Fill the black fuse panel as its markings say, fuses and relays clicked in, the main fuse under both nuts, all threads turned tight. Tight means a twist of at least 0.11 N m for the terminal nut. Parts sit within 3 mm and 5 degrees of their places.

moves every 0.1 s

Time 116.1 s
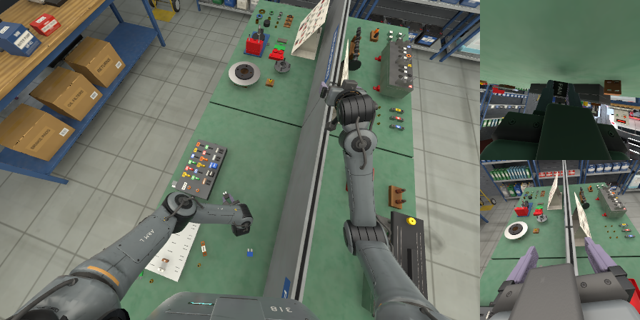C568 R588616367523549584597491479094e592635244 L483733289465565568411500454027e454632261

L499456509502495492500
L497458518505490485500
L495469529508484476500
L494483536509479469500
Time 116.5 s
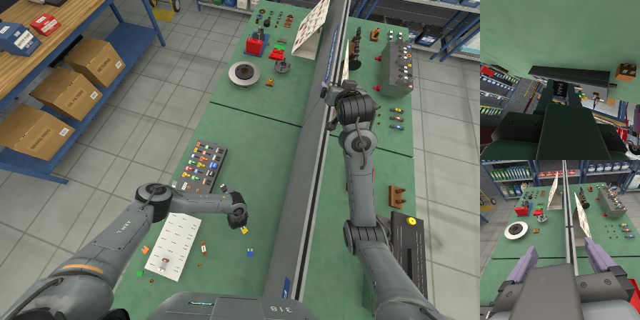C568 R587616367523549584597491479094e592635244 L482718298472568568425528440027e437629268

L494494539508477465500
L495499539506476464500
L495501539505475464500
L494501539504475464500
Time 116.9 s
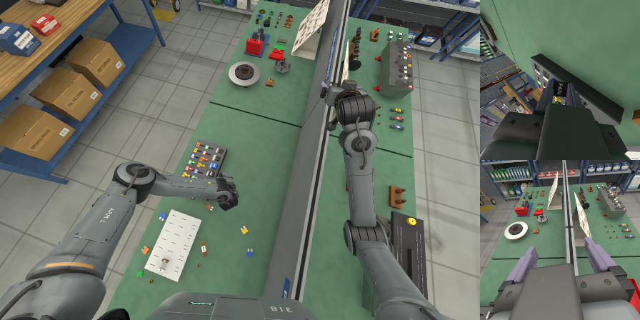C568 R587616367523549584597491479094e592635244 L480717313483573566470560426027e427615279

L494500539503475463500
L494500540501474463500
L494500540500474464500
L494500539499474465500e479504491
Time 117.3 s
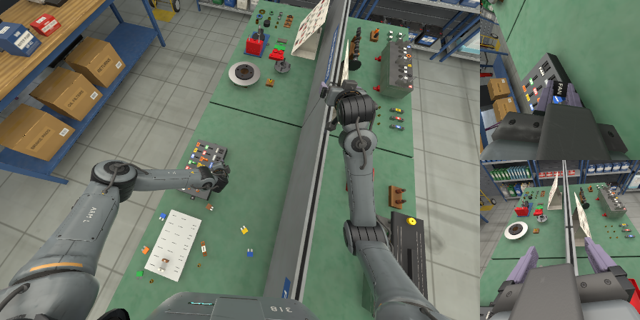C568 R588616367523549584597491479094e592635244 L477717333500576565542559431027e417611279

L493500539497473465500e483507489
L493501539495473465500e488511487
L493503537494474467500e494514487
L494506534494476470500e502515490
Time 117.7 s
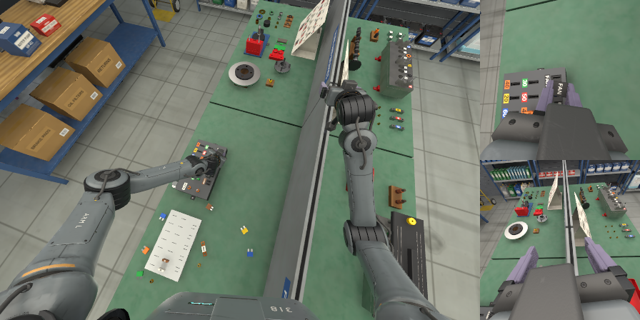C568 R587616367523549584597491479094e592635244 L475717348513577562583526451027e412615274

L495511526495481477500e509514492
L497514516496488484500e512512494
L499512506498494492500
L499508501499498498500
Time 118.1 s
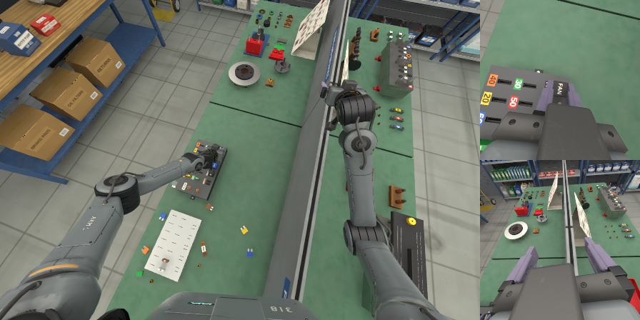C568 R587616367523549584597491479094e592635244 L473722356520576561595500469027e416620272

hold
hold
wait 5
L500501500
L500503500
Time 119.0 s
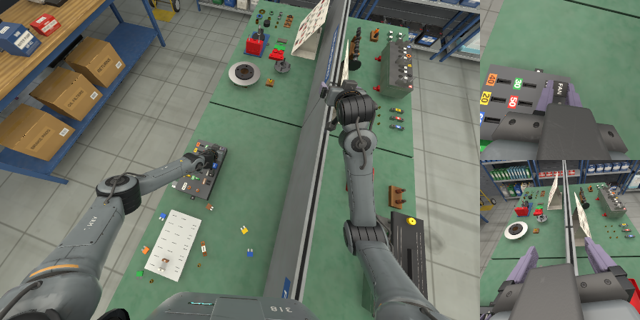C568 R587616367523549584597491479094e592635244 L473723356520577561595500469027e417621272

L500506500
L500508500
L500509499
L500509499
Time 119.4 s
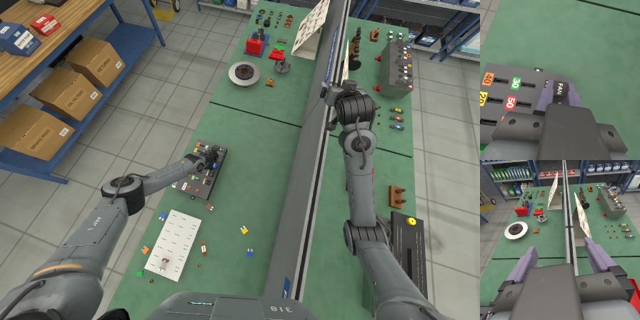C568 R587616367523549584597491479094e592635244 L473726356520577561595500469027e419622271

L499511498
L499512497
L499515497
L498516496
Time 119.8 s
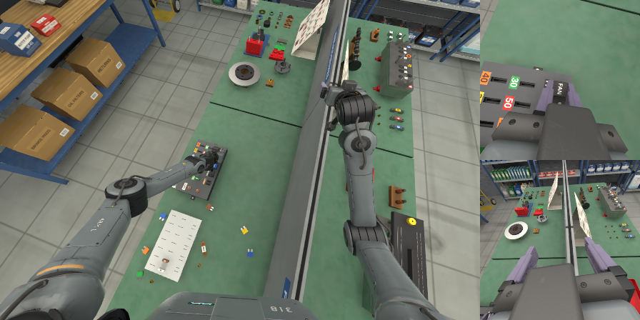C568 R587617367523549584597491479094e592635244 L473728356520576562595500469027e421624270

L498515496
hold
L499514496
L499511496
L500506498
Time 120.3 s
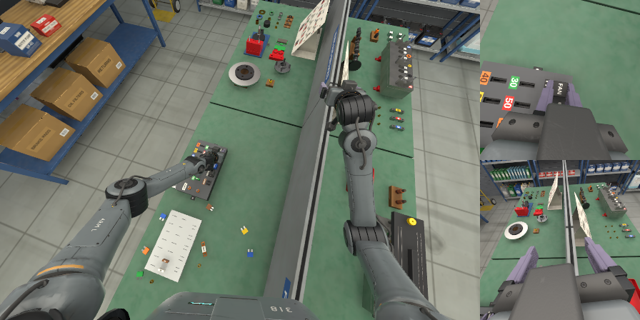C568 R588617367523549584597491479094e592635244 L473728356520576562595500469027e421624270

L500501499
L500499499
hold
hold
hold
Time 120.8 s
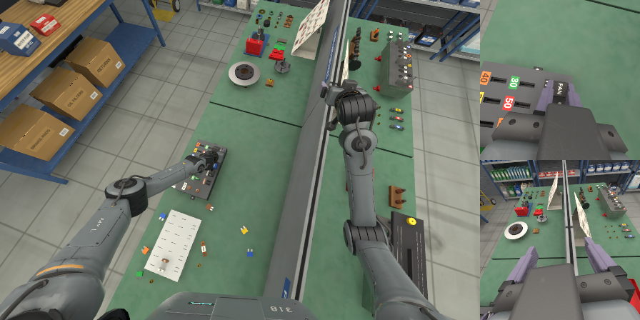C568 R588616367523549584597491479094e592635244 L473727356520576561595500469027e421623271

L500499499499500500510
L500499499499500500509
hold
L500499499500500500500
hold
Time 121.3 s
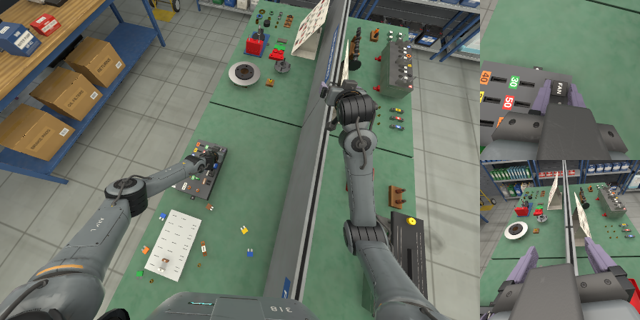C568 R587616367523549584597491479094e592635244 L473727356520576561595500469036e420623271

hold
L501498500
L501493500
L499485498500501501500e485490505
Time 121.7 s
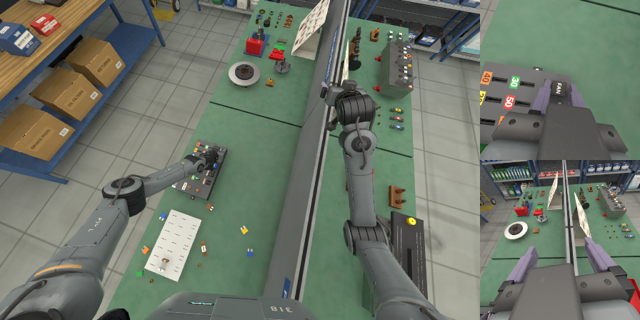C568 R588616367523549584597491479094e592635244 L473726356520577561595500469036e419623271

L498476495499503503500
L496478485498508507500
L495488470496516513500
L492497455494524519500e478480505
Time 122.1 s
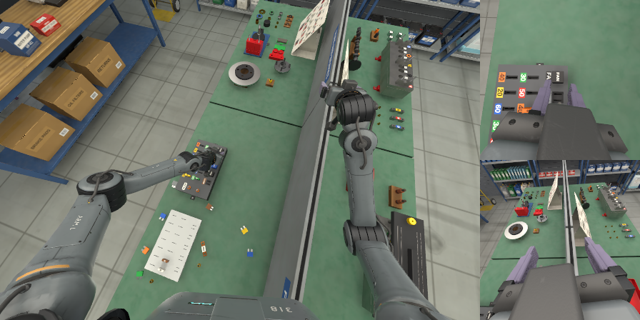C568 R588616367523549584597491479094e592635244 L471718346518582554587512452036e408616273

L490501445493530523500e481478506
L489502440492533523500e485480506
L489503438491535522500e489482506
L488503438490537520500e493483507
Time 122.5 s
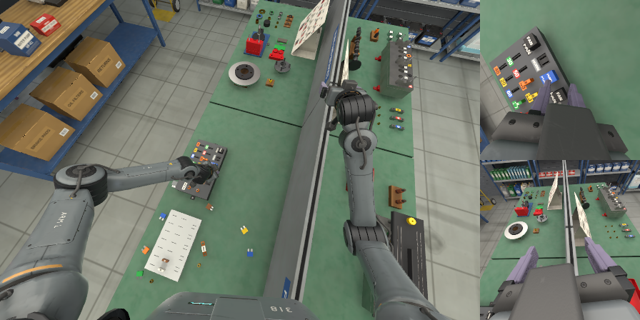C568 R588616367523549584597491479094e592635244 L467718320512592536545527415036e401607275

L488503438489538518500e497485507
L488504438488538516500e500488507
L489505438488539514500e504491507
L489512440487538511500e508497506
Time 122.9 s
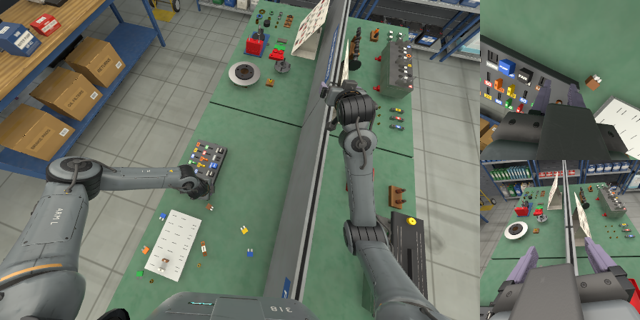C568 R587616367523549584597491479094e592635244 L462720293505599515485515402036e400601278

L490521445487535508500e514505505
L492526457490527506500e514512501
L495524473494517503500e509518494
L498519486497509501500e504516492
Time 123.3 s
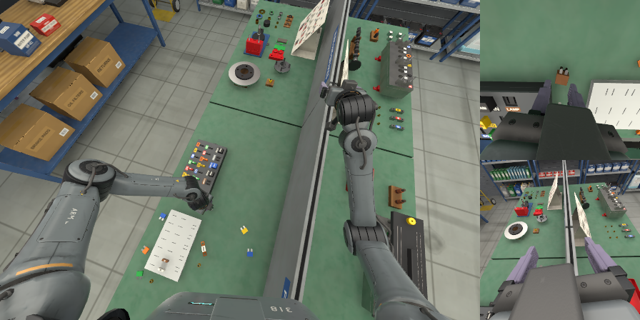C568 R588616367523549584597491479094e592635244 L459730276500600501451501413036e405606278

L499511495e503510495
L500505500e502504499
L500501501499500500500e501502500
hold
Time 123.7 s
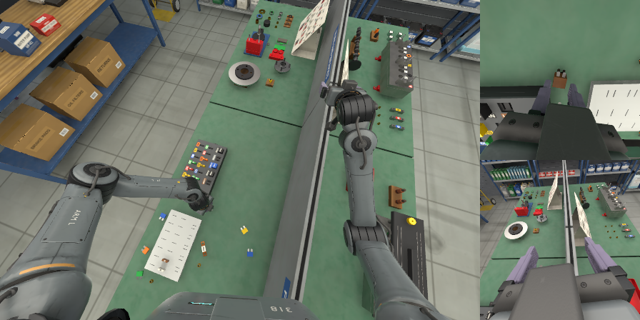C568 R588616367523549584597491479094e592635244 L459732276500600500450500414036e406608277

hold
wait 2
L501502500
L501505500
L501511500
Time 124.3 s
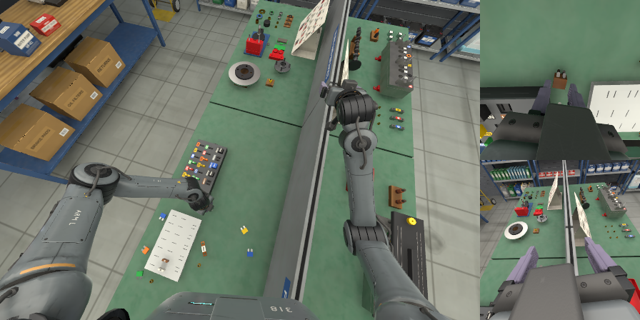C568 R588616367523549584597491479094e592635244 L459733276500600500450500414036e406609276

L501515500
L501516500
L500513499
L500508500
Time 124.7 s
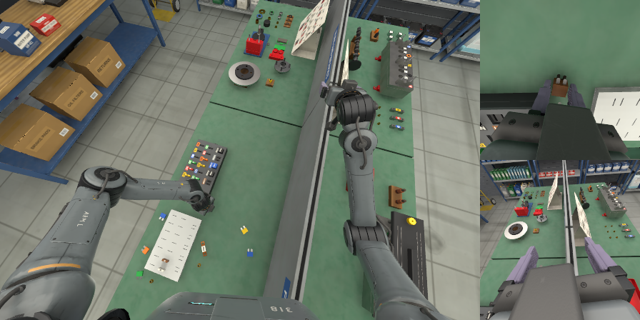C568 R588616367523549584597491479094e592635244 L459739276500600500450500414036e409613275

L500504500
L500502500
hold
hold
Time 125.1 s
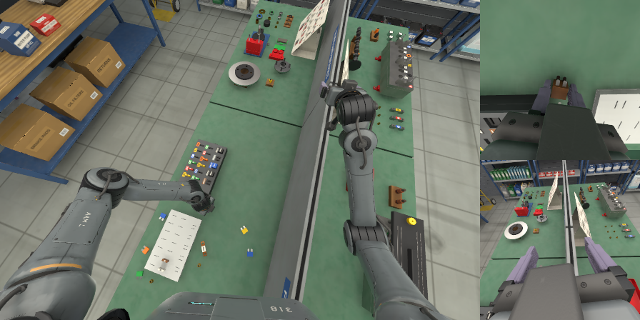C568 R588616367523549584597491479094e592635244 L459741276500600500450500414036e409614275

hold
L500500500501500500464
hold
L500500500
hold
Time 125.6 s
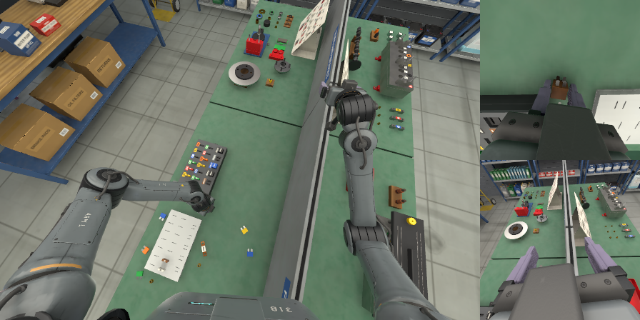C568 R588616367523549584597491479094e592635244 L459741276500600500450501414035e409614275

hold
hold
L500496500
L500490500
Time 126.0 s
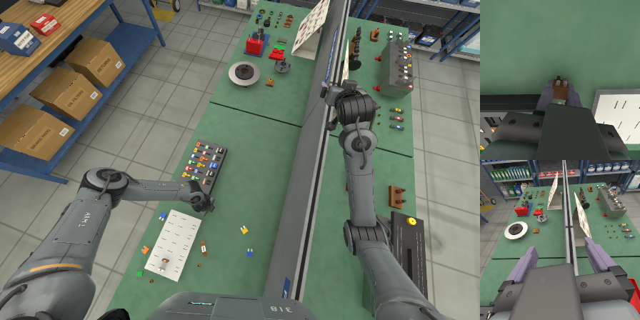C568 R588616367523549584597491479094e592635244 L459741276500600500450501414027e409613275

L500483500
L500477500
L502479502499495500500e495488505
L506489505499486500500
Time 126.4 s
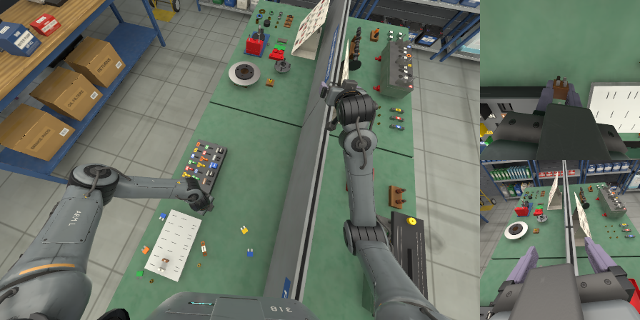C568 R587616367523549584597491479094e592634244 L459732276500600500452500412027e405609276

L511498508500475500500
L515502511500464500500
L518503514500457500500
L519503515500455500500e512516494
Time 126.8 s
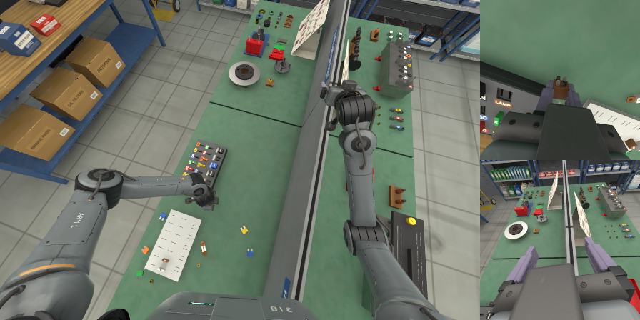C568 R587617367523549584597491479094e592635244 L465732281500600500501500400027e408614274

L519503515500454500500e514515495
L519503516501454500500e514516493
L519503515501454500500e515516492
L519503514500454500500e516516492
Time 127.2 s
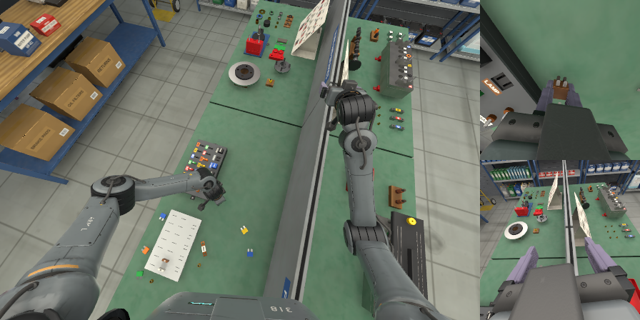C568 R587616367523549584597491479094e592635244 L474733288500600501565501424027e414621271

L517504514500459500500e516514493
L513506511500467499500e515512493
L509510507500477499500e512509494
L504515504501488500500
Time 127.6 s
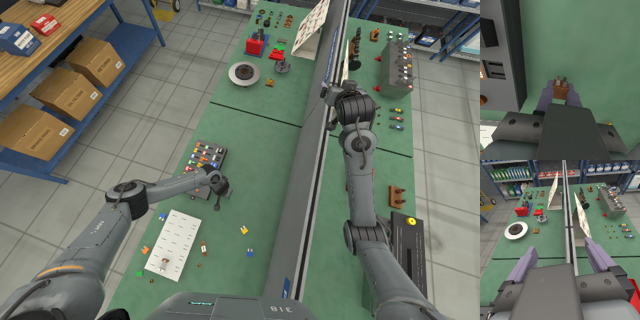C568 R587616367523549584597491479094e592635244 L480736293500600500594500466027e421626268

L502515501
L500510500
L500505500500500500500
hold
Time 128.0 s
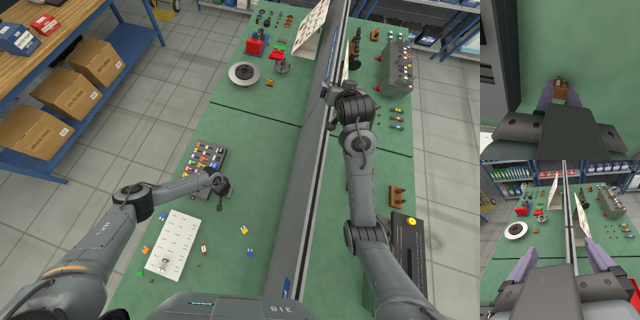C568 R588616367523549584597491479094e592635244 L480741293500600501595500469027e424628267

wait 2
L499500500500500500510
L500500500500500500509
L500500500
hold
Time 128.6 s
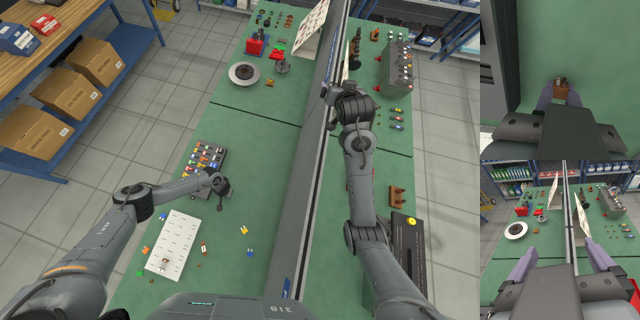C568 R587616367523549584597491479094e592635244 L480741293500600501595500469028e424628267

hold
hold
L500497500
L500492500
L500484501
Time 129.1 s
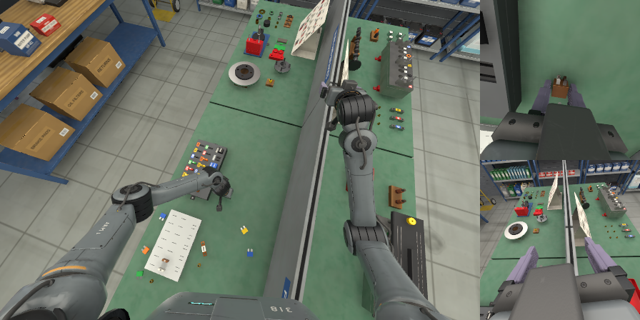C568 R588616367523549584597491479094e592635244 L480739293500600501595500469036e423627267

L500477501
L500478500501496499500
L500487500502490499500
L500495499504482498500
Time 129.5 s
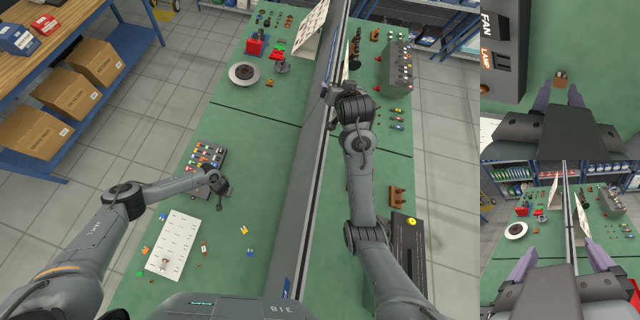C568 R587616367523549584597491479094e592635244 L480731293501600503597500476036e417626267

L501499499507472496500e484506486
L500500499508464493500
L500499500509460491500
L499499500509459490500e479510474
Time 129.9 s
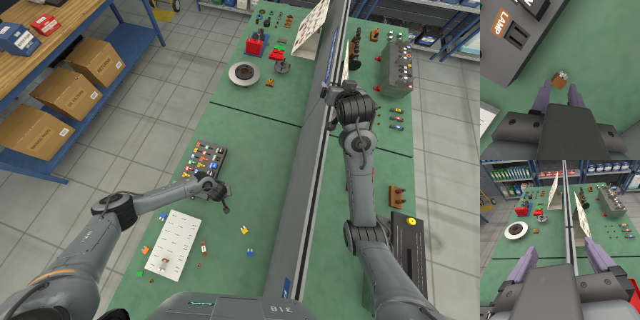C568 R587616367523549584597491479094e592635244 L480731293505599516596491526036e410630258

L500499500508459488500
L501498500507459485500e482511467
L501498499507460484500e485516455
L500499499507461483500e491519449
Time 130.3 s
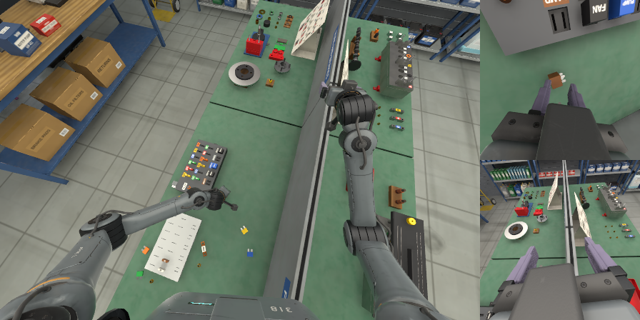C568 R587616367523549584597491479094e592635244 L480730293511594532559469574036e403635243

L500499499507462481500e496517449
L500497500506462479500e503516449
L500497501506463478500e512516445
L501498500505464476500e520515442
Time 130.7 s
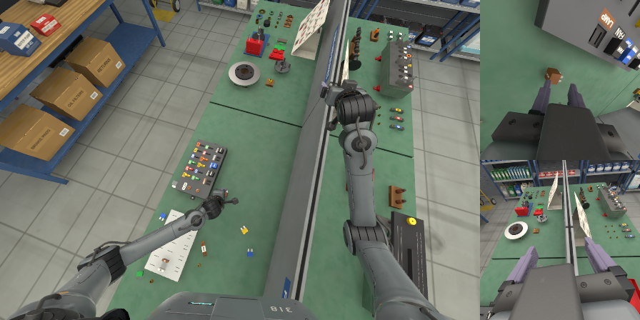C568 R587616367523549584597491479094e592635244 L480729293516587547497453588036e404643220

L501498499505465475500e529513438
L500497500504466474500e540510436
L501498500504467472500e550505437
L501498500503468471500e557499444
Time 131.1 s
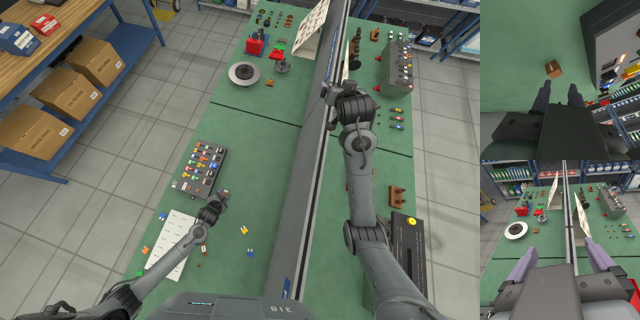C568 R587616367523549584597491479094e592635244 L480728293520578559443460572036e421647194

L500498499502470470500e562494453
L499499499502474473500e558492466
L500502498502480479500e547492480
L500505499501488486500e533495492
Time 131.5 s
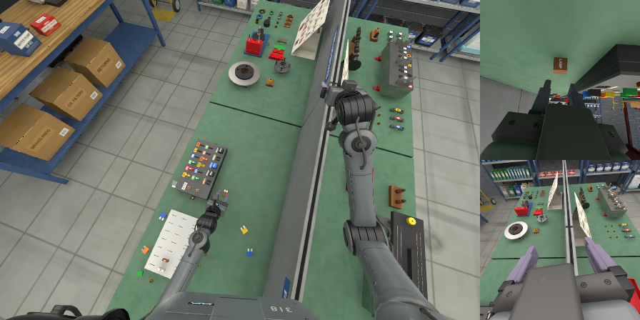C568 R588616367523549584597491479094e592635244 L480727292523566571407493536036e445644179

L500509500501494492500e520498501
L500510501e511500504
L501507501e508501504
L500504500e506500502
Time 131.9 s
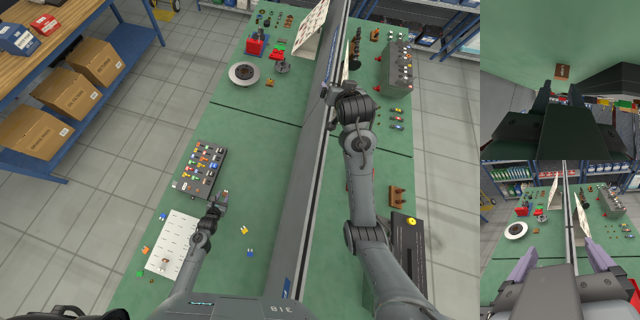C568 R588616367523549584597491479094e592635244 L480731292523564573405500531036e451644180

hold
hold
hold
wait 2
L501502500
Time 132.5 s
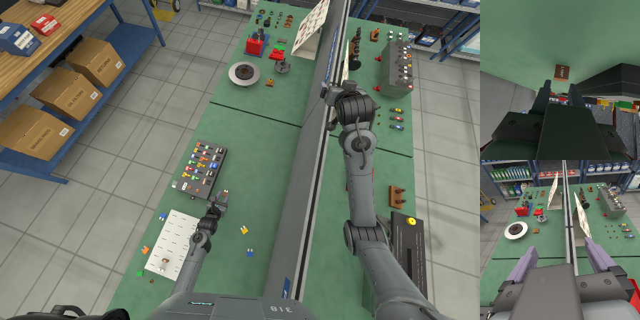C568 R588616367523549584597491479094e592635244 L480732292524564573405500531036e452644180

L501505500
L501511500
L500516500
L500516501
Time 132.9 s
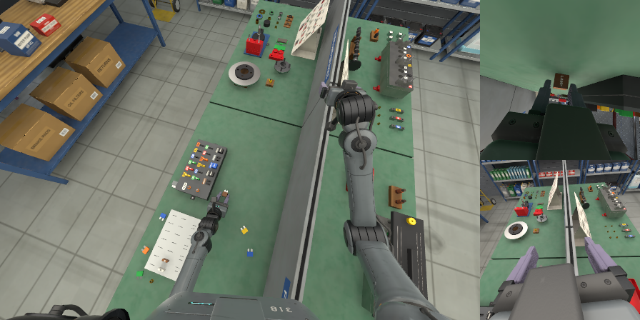C568 R588616367523549584597491479094e592635244 L480737292524564573405500531036e452645182

L500513500
L500509500
hold
L500501500
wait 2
L500501500499500500464
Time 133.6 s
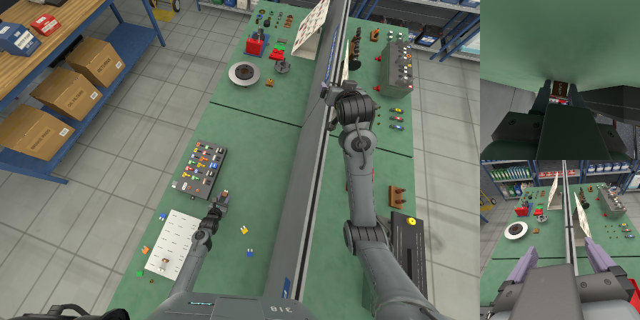C568 R588617367523549584597491479094e592635244 L480740292524564573405500531036e452646185

hold
hold
hold
hold
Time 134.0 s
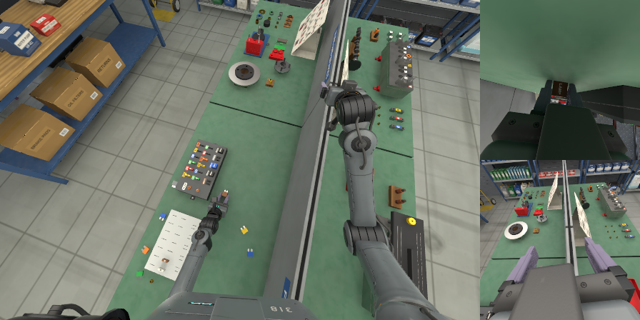C568 R587617367523549584597491479094e592635244 L480740292524564573405500531028e452646185

L500501500500500500500
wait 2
L500499500
L500494500
L500481500
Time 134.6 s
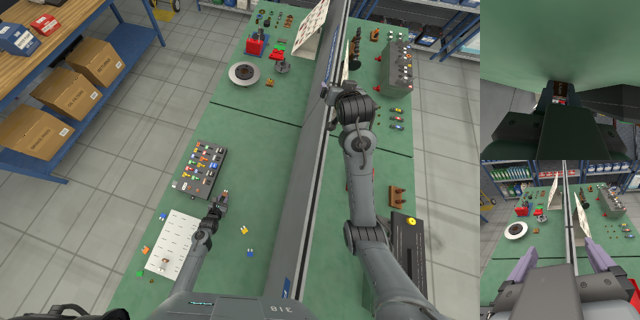C568 R588616367523549584597491479094e592635244 L480740292524564573405500531027e452645184

L500465500501501501500e499493479
L499456501502505505500e495492477
L496455503503510512500e489493481
L493464506505517520500
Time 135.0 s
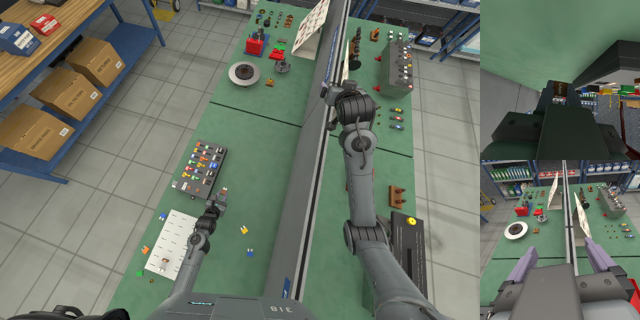C568 R587616367523549584597491479094e592635244 L479722292523565572408491538027e450642175

L490480508507525528500
L489493509508529532500
L489498509509531533500
L489500509508531532500e459506519
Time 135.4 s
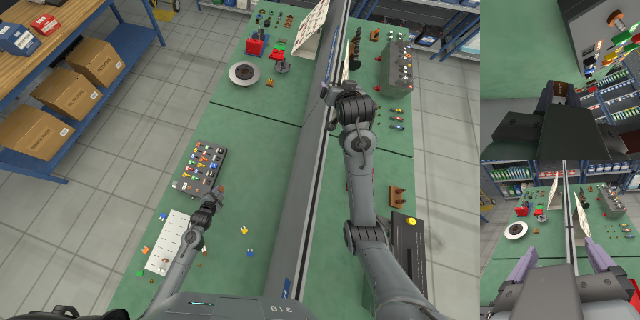C568 R587616367523549584597491479094e592635244 L475717295523567571438454564027e436644178

L488501508508532532500
L488500509508532532500
L489500509508532532500
L489501509508533532500
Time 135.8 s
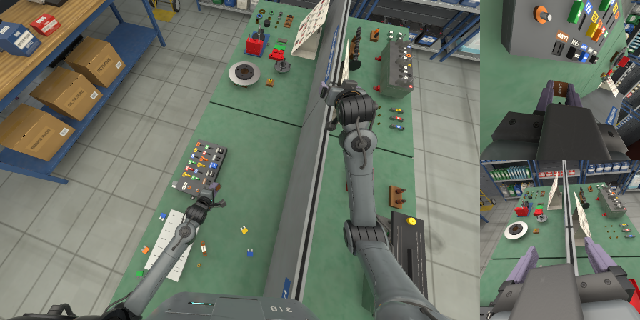C568 R588616367523549584597491479094e592635244 L470716300522570568511429570027e419645188

L488501508508533532500
L488500508508533531500e465493529
L489500509507533530500
L488501509507534530500
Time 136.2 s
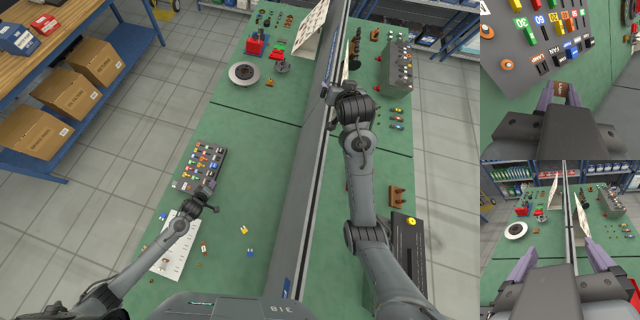C568 R587616367523549584597491479094e592635244 L464717303521573565572443540027e404642200

L489501508507534530500
L488502508507534530500
L489503508507533528500
L491507507506528524500
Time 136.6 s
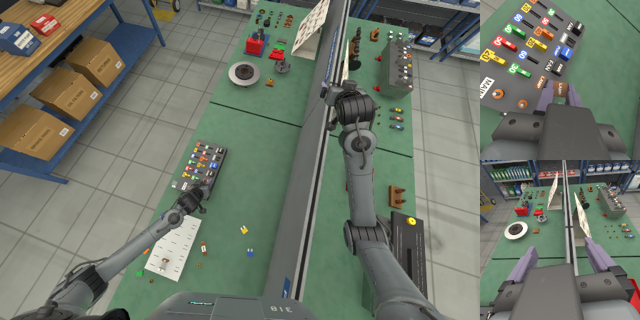C568 R588616367523549584597491479094e592635244 L460718307520575562597477496027e393638212

L494512505504521517500
L497513502502513510500
L498508501
L500504500500501501500
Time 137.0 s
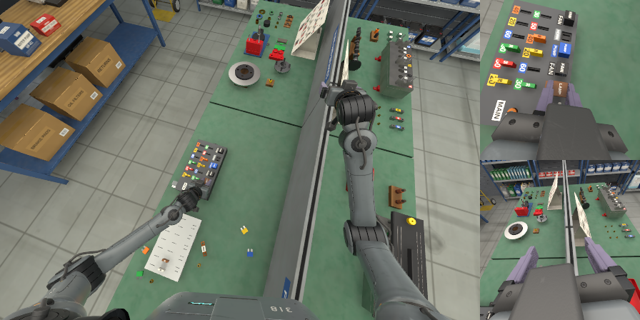C568 R587616367523549584597491479094e592635244 L457722308520577561595500469027e392637217

hold
hold
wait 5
L500501500
L500503499
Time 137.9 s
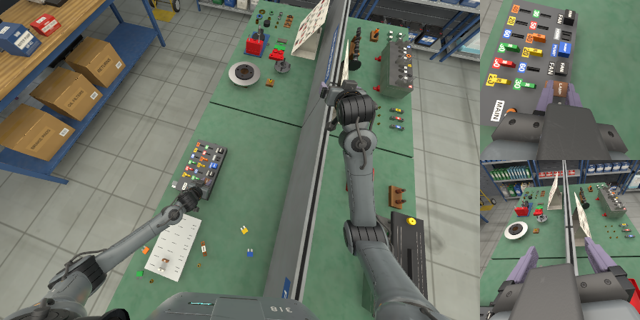C568 R587616367523549584597491479094e592635244 L457723308520577561595500469027e393637217

L500505499
L500507499
L500508500
L500509500e503502504
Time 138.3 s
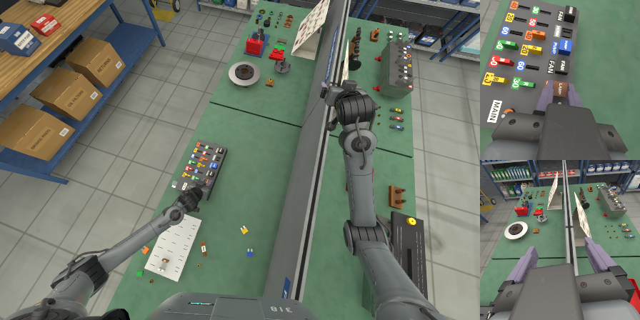C568 R587616367523549584597491479094e592635244 L457726308520576561595500469027e394638217

L500510498
L500512497
L500514497
L499516496
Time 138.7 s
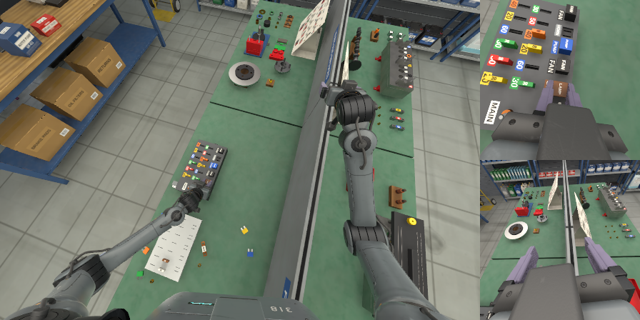C568 R587617367523549584597491479094e592635244 L458727308520576562595500469027e394638217

L499518496
hold
L499512496
L499510497
